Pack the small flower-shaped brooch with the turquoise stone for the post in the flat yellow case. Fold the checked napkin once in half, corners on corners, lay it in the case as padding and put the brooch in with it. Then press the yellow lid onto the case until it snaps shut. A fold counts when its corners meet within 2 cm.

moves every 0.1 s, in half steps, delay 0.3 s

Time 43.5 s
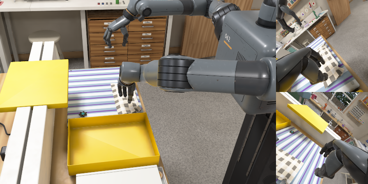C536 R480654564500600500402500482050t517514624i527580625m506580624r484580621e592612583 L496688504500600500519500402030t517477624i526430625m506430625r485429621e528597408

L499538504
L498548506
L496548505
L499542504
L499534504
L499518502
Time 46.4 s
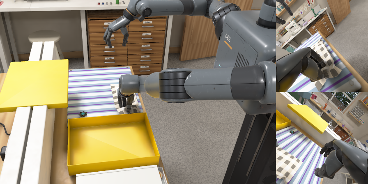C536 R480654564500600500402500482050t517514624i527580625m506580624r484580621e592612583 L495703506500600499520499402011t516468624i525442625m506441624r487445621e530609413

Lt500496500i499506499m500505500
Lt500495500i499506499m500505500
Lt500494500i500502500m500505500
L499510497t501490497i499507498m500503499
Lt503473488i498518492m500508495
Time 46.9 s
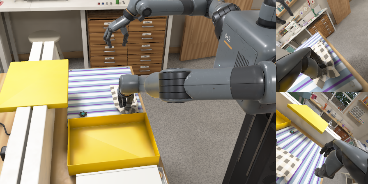C536 R480654564500600500402500482050t517514624i527580625m506580624r484580621e592612583 L495703506500600500519500402000t517462624i524447625m506448625r487452621e530609413

L500510496t506458477i498527487m500513493
L500508496t507455474i498529485m500515492
hold
hold
R500500500
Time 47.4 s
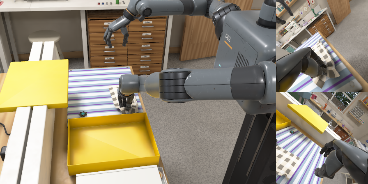C536 R480654564500600500402500482050t517514624i527580625m506580624r484580621e592612583 L495703506500600500519500402000t516460624i524448625m506450625r487452621e530609413

hold
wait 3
L500494496
L500478496
L498466499t508456474
L502464501
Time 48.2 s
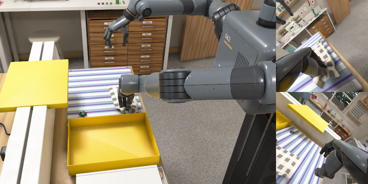C536 R480654564500600500402500482050t517514624i527580625m506580624r484580621e592612583 L495703506500600500519500402000t516460624i524448625m506450625r487452621e530608413

L503466499
L500470500
L500482500
hold
hold
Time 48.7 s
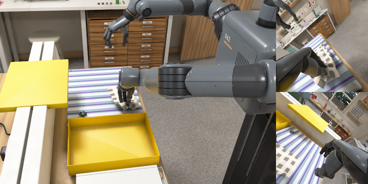C536 R480654564500600500402500482050t517514624i527580625m506580624r484580621e592612583 L495693506500600500520500402000t516460624i524448625m506450625r487452621e529603410

hold
hold
hold
L500500500
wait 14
L500494500
L500468506
L497436514500502500500e498460499
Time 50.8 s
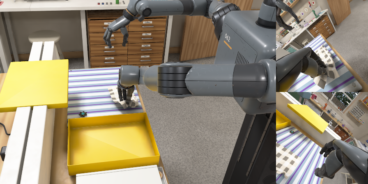C536 R480654564500600500402500482050t517514624i527580625m506580624r484580621e592612583 L495693506500600500520500402000t516460624i524448625m506450625r487452621e528602410

L497414518
L498404521
L498402521
L496402520e503456503
L495400519e505456504
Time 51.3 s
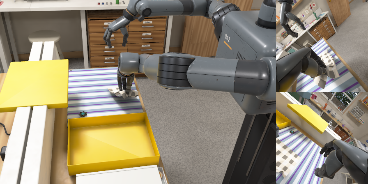C536 R480654564500600500402500482050t517514624i527580625m506580624r484580621e592612583 L494675510500600500519500402000t516460624i524448625m506450625r487452621e528593409

L495402517500498500500e507454505
L487410501500488500500
L479424483500476500500
L473452464500468500500
L470476452500466500500
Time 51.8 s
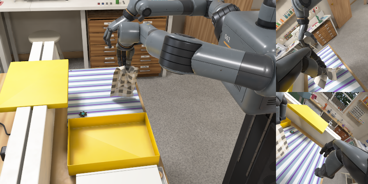C536 R480654564501600500402500482050t517514624i527580625m506580624r484580621e592612583 L492648514500600500523500403000t516460624i524448625m506450625r487452621e529580409

L468488449500464500500
L468490449500464500500e514460475
L468490449498464499500
L468490449498462499500
L469490447500462500500
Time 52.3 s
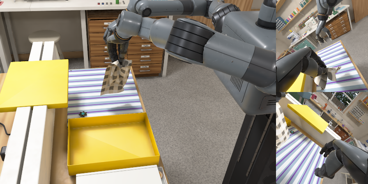C536 R480654564501600500402500482050t517514624i527580625m506580624r484580621e592612583 L483640500500600500556500417000t516460624i524448625m506450625r487452621e532568401

L469490447500464500500
L471490448498464499500
L470490450497464501500
L468488449499464502500
L470490450500462500500e509484488
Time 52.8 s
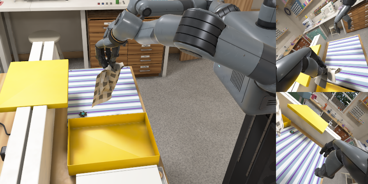C536 R480654564500600500402500482050t517514624i527580625m506580624r484580621e592613583 L475637486501600500581500442000t516460624i524448625m506450625r487452621e535562395

L469492447500462500500e509484493
L468498445498464499500
L463506440498464499500
L461514435499464502500
L457526429499464502500
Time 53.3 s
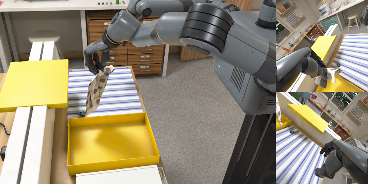C536 R480654564500600500402500482050t517514624i527580625m506580624r484580621e592612583 L467635473500600500595500470000t516460624i524448625m506450625r487452621e538559392

L455536424500464500500e492516493
L456546420498464499500e491520494
L460552426498466499500e489526496
L481568445500474500500e487532495
L504580469499484502500e486534497
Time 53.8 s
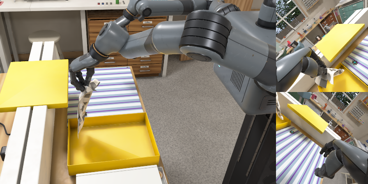C536 R480654564500600500402500482050t517514624i527580625m506580624r484580621e592612583 L455643453500600500600500505000t516460624i524448625m506449626r487452621e536563389

L528582489499492502500e488532497
L540576503e490528498
L548570510e492526499
L556564511
L560560511
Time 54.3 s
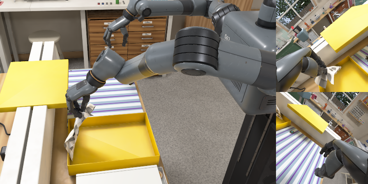C536 R480654564501600500402500482050t517514624i527580625m506580624r484580621e592612583 L457664445500600500598500519000t516460624i524448625m506449626r487452621e533571388

L560558511
L560558511e492528503
L560554511e493526506
L560552511e493528506
L560550513e493530506
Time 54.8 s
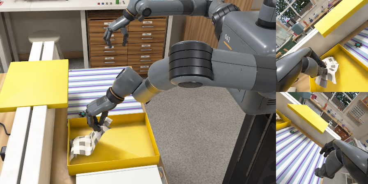C536 R480654564500600500402500482050t517514624i527580625m506580624r484580621e592612583 L473681448500600500598500518000t516460624i524448625m506449626r487452621e531579387

L557544509e494530504
L557540509e495526507
L554536510e496526511
Re500494500 L552534510e497526512
L548530508
